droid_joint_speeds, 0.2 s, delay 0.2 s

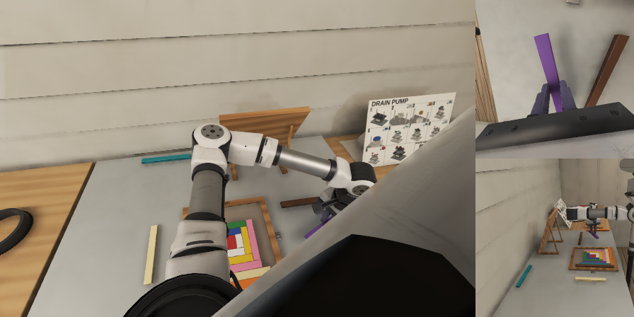R joints 24 90 98 115 92 82 -47, 298 -437 70, -2 1 -100, 100 -4 -3, 21. Torso joints 667. Base. Camera 236 -45 658, 57 -38 -73, -56 -83 0

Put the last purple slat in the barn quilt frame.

[-0.74, 0.01, -0.01, 0.34, -0.13, -0.02, 0.69, 0.89, 0.000, 0.000, 0.000, 0.00]
